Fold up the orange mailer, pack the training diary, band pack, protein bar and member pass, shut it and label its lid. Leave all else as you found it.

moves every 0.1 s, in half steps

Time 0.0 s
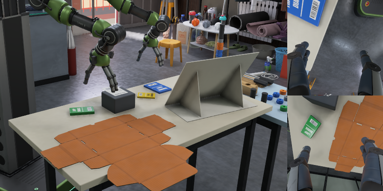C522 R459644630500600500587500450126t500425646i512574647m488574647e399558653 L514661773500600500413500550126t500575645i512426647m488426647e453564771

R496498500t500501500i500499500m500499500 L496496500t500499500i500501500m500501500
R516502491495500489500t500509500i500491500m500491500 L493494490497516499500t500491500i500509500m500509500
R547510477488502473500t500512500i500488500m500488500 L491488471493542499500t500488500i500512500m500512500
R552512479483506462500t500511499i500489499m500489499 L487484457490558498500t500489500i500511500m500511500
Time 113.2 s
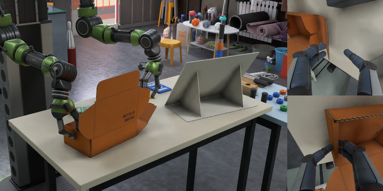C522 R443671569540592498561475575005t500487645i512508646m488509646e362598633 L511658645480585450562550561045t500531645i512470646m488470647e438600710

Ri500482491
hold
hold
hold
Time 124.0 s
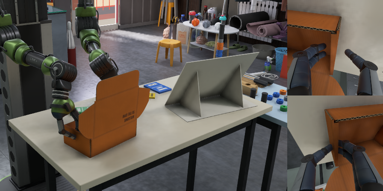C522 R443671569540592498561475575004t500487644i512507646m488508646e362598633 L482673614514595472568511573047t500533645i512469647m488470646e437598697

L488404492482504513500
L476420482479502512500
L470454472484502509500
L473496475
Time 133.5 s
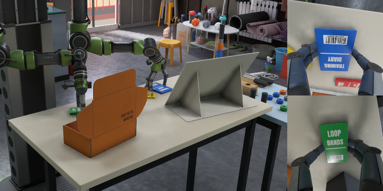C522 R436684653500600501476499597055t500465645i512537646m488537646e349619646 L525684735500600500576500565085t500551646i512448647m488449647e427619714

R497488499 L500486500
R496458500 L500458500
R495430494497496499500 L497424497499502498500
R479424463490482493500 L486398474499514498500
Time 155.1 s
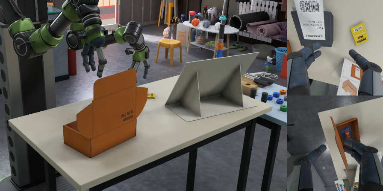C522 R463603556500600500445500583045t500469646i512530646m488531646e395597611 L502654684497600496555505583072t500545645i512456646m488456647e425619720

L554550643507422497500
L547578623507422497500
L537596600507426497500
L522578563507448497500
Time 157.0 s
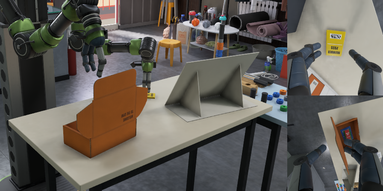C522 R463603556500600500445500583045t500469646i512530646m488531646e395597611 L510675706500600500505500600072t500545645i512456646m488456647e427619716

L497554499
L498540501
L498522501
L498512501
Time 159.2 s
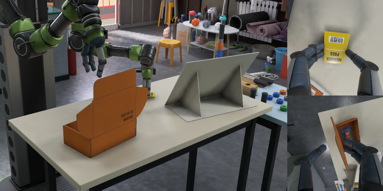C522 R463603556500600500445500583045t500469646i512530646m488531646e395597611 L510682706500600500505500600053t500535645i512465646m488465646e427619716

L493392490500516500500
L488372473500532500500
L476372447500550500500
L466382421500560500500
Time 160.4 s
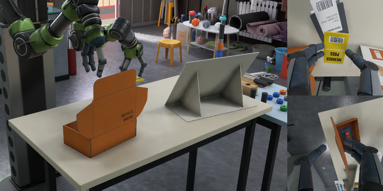C522 R463603556500600500445500583045t500469646i512530646m488531646e395597611 L494645662501600501583499556053t500535645i512465646m488465646e431619716

L441506355498568501500
L441510355498568501500
L440514358498568501500
L440518358498570501500
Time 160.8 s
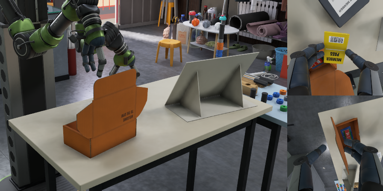C522 R463603556500600500445500583045t500469646i512530646m488531646e395597611 L483646634501600501599499515053t500535645i512465646m488465646e434619707

L440522358498570501500
L440526358498570501500
L439532361498572501500
L440536363496574502500
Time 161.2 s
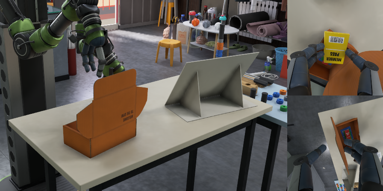C522 R463603556500600500445500583045t500469646i512530646m488531646e395597611 L474651610501600501597499474053t500535645i512465646m488465646e436617695

L440540373496578502500
L445540389496576502500
L462530427498554501500
hold
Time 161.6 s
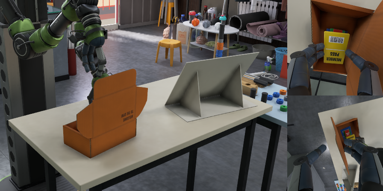C522 R463603556500600500445500583045t500469646i512530646m488531646e395597611 L465657591501600501577500436053t500535645i512465646m488465646e436614686

L493504490496510502500
hold
hold
L498522501
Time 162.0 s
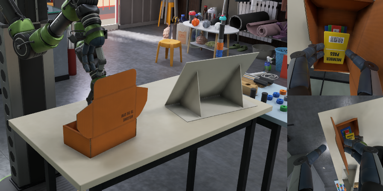C522 R463603556500600500445500583045t500469646i512530646m488531646e395597611 L464658589500600500574500433053t500535645i512465646m488465646e436614686

L498544501
L498556501
L499552503
L501546502
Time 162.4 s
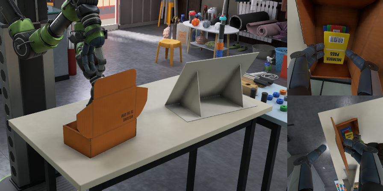C522 R463603556500600500445500583045t500469646i512530646m488531646e395597611 L464666589500600500574500433053t500535645i512465646m488465646e436615686

L501544502
L501534502
L499524503
hold
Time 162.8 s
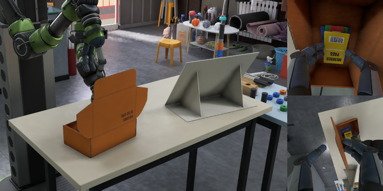C522 R463603556500600500445500583045t500469646i512530646m488531646e395597611 L464673589500600500574500433053t500535645i512465646m488465646e436615687

L498504501
hold
hold
hold
R533498529500486500500 Lt500493499i500506499m500505500
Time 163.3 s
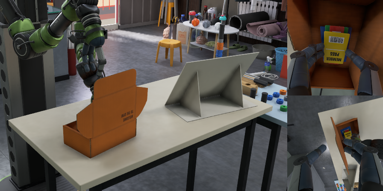C522 R463603556500600500445500583045t500469646i512530646m488531646e395597611 L464673589500600499574500433053t500535645i512465646m488465646e436615687

R567498555500472500500 Lt500501500i500501500m500501500
R595498580500460500500 Lt500502500i500499500m500499500
R596498581500460500500 L499496503t500502500i500497500m500497500
R569498559499472498500 L499480503t500503500i500496500m500496500
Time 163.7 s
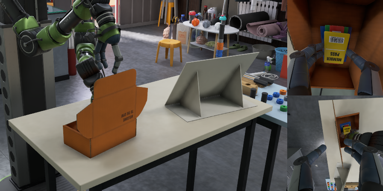C522 R474603565500600500432500574045t500469646i512531646m488531646e401595614 L464673589500600500574500433057t500537645i512464646m488464646e436615687

R534498531 L499460503t500505500i500495500m500495500
L498446501m500497500
L498440501
L498440501
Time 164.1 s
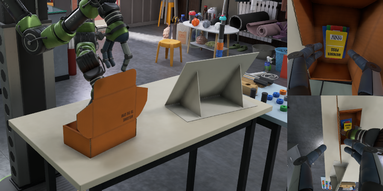C522 R480603570500600500426500567045t500469646i512531646m488531646e403594616 L464666589500600499574500433066t500542645i512459646m488459646e436615687

L502438505500498500500
L527432525494492505500
L553424549487486510500
L574420567483484512500
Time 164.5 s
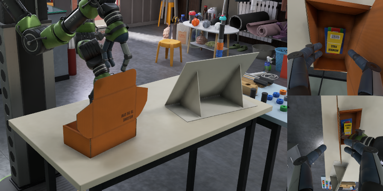C522 R480603570501600500426500567045t500469646i512531646m488531646e403594616 L468654592498600496577499436066t500542645i512459646m488459646e437615689

L582420575483484512500
L586422573485484511500
L588424572485486511500
L591426571487486510500
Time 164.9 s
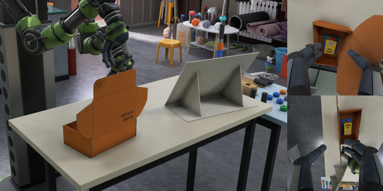C522 R480603570500600500426500567045t500469646i512531646m488531646e403594616 L482641605491599485583499444066t500542645i512459646m488459646e440617696

L594428567488486512500
L600432565488484512500
L603442558486484513500
L611466542486484513500
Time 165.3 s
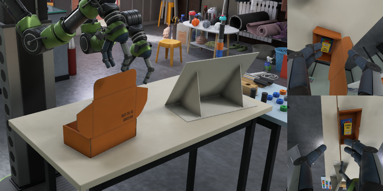C522 R480603570501600500426500567045t500469646i512531646m488531646e403594616 L499629616486596476587501451066t500542645i512459646m488459646e445617698

L609490523487486515500
L578502508490490511500
L540504501
hold
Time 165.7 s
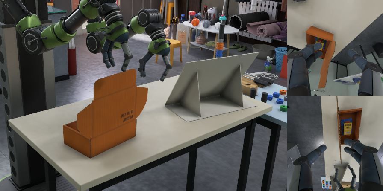C522 R481603570500600500426500567045t500469646i512531646m488531646e402594616 L514628618480593469590505457066t500542645i512459646m488459646e452615696

hold
hold
hold
hold
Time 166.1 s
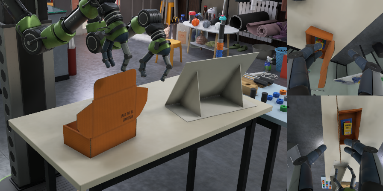C522 R480603570500600500426500567045t500469646i512531646m488531646e402594616 L514628618481593469590504457066t500542645i512459646m488459646e452615696

R489498509t500502499i500499500m500499500 L489498509495500494500t500491500i500508500m500509500
R481498515499498498500t500507499i500496500m500496500 L481498515491498489500t500498500i500501500m500501500
R481498515t500502500i500499500m500499500 L479498516491498489500t500494500i500505500m500504500
R485498511t500506499i500495499m500495499 Lt500495500i500505500m500505500
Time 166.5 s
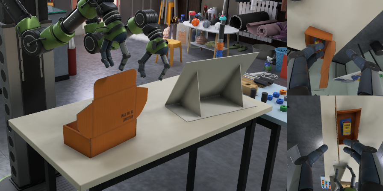C522 R478603572501600500425501567039t500473645i512528646m488529646e401596617 L512628620485593465591498458058t500538645i512462646m488463646e448616700

Rt500497500i500501500m500500501 Lm500505500
Rt500497501m500501501 Lt500495500i500505500m500505500
Rt500496501 Li500505500m500505500
Rm500501500 Lt500496500i500503500m500503500
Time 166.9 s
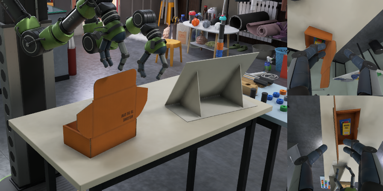C522 R478603572501600500425501566041t500471645i512529646m488529647e401596617 L512628620486592464591497458046t500531645i512469646m488469646e447617700

Lt500499500i500502500m500502500
R496496502 L495498504t500496499i500503499m500503499
R496496502 Lt500501500i500501500m500501500
Lt500501500
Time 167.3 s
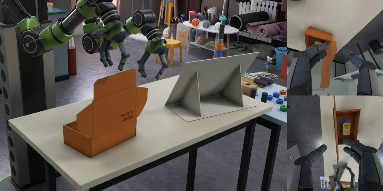C522 R478603572501600500425501566042t500470645i512529646m488529647e401596617 L512628621486592464591497458040t500529645i512471646m488472646e447617700

hold
hold
R496522502t500505500i500496500m500495500
R496546502
R495560502t500505500i500496500m500495500
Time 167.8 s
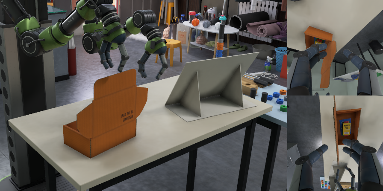C522 R478606572501600500425501566036t500473645i512526646m488526647e400597618 L512628621486592464591497458042t500530645i512471646m488471646e447617700

R495554502t500505500i500496500m500495500
R496534502t500505500i500496500m500495500
Rt500505500i500496500m500495500
Rt500505500i500496500m500495500
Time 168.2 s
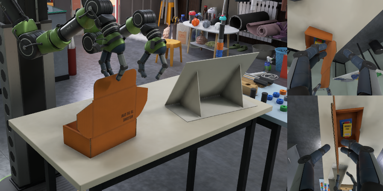C522 R478613573501600500425501566025t500479645i512522646m488520647e397600619 L512628621486592464591497458042t500530645i512471646m488471646e447617700

Rt500505500i500496500m500495500
Rt500505500i500496500m500495500 L496498502
Rt500505500i500496500m500495500
R496498502t500505500i500496500m500495500
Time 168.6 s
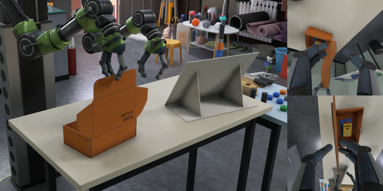C522 R478613573501600500425501566013t500485645i512517646m488515647e397600619 L512628621486592464591497458042t500530645i512471646m488471646e447617700

R494498505496500495500t500505500i500496500m500494500
R480502518475502474500t500505500i500496500m500494500
R461506535453502449500t500505500i500496500m500494500
R442512551440502435500t500505500i500496501m500494500
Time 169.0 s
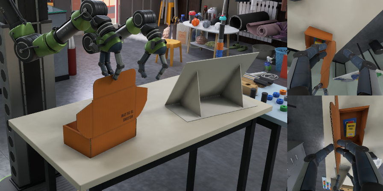C522 R476614574513598488427518566003t500491646i512513646m488509647e388606625 L512629620486592464591497458042t500530645i512471646m488471646e447617700

R432514557439500433500t500500499i500496500m500499499
R438522552448500443500t500500499i500495500
R449530543457500454500i500494500
R460538533466500465500i500495500
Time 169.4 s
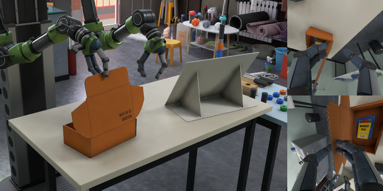C522 R467616582545579459442561554002t500488646i512508647m488508646e357618641 L511628621486592464591497458042t500530645i512471646m488471646e447617700

R464546532472498471500t500510496i500495498m500494498
R468554530476498476500t500520490i500490494m500487494
R470560527480498480500t500527485i500486492m500483492
R479568521484500483500t500527485i500489494m500487494
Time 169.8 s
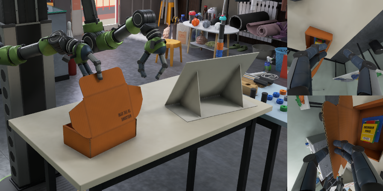C522 R461622587557563448453577543000t500489646i512503644m488503644e340619647 L511628621486592464591497458042t500530645i512471646m488471646e447617700

R488578512486500484500t500525486i500488494m500487494
R498580501488498488500
R506568495491498489500m500486493
R505546496
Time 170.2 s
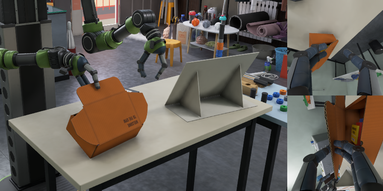C522 R460633588563554444460584536000t500490645i512504644m488504645e334618648 L511628621486592464591497458042t500530645i512471646m488471646e447617700

hold
hold
hold
Rt500523488i500485493m500484492
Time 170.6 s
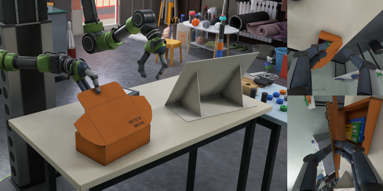C522 R460636588563553444461585536000t500490645i512504645m488504645e334618648 L512628620486592464591497458042t500530645i512471646m488471646e447617700

hold
hold
R499500503
hold
R501500502
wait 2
Rt500512495i500492496m500491496 L475500470495502494500t500498500i500501500m500501500
R498498501t500501500i500499500m500499500 L456500443491502489500t500494499i500505499m500504499
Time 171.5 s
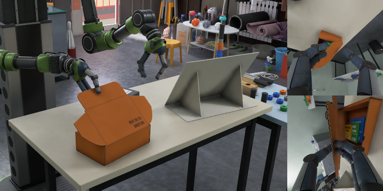C522 R460636588563553444461585536000t500490645i512505645m488505645e335618648 L511628620487592464591496458042t500530645i512471646m488471646e447617700

R496480502502500504500t500499500i500501500m500501500 L455500446t500498500i500502500m500502500
R495460502505500506500t500498499i500503500m500503500 L473498470495500494500t500501500i500500501m500500501
R495440504506500508500t500497499i500504500m500504500 Lt500503501i500498501
R493428508508500507500t500493499i500510500m500510500 Li500499500m500499500
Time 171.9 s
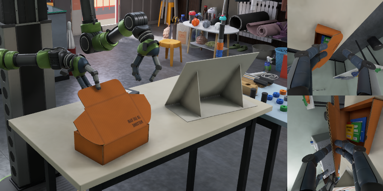C522 R460632588562556444459583537003t500487645i512507645m488507645e335618648 L506628612491592461590491457038t500528645i512473647m488473647e444617700

R480422520505500506500t500484500i500518501m500518501
R467422524507500506500t500485501i500517501m500517501
R460444499521500508500t500491501i500512501m500512501 L498500501
R459468464537502509500
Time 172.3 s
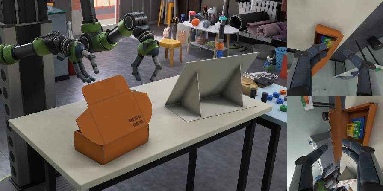C522 R456619591559562448455579542036t500472646i512525646m488525647e333618648 L506628613491591460590490457040t500529646i512472647m488472646e444617700

R464486435549502511500m500503500
R462496412557502514500
R459502391564502515500i500501500
R457510372567502516500
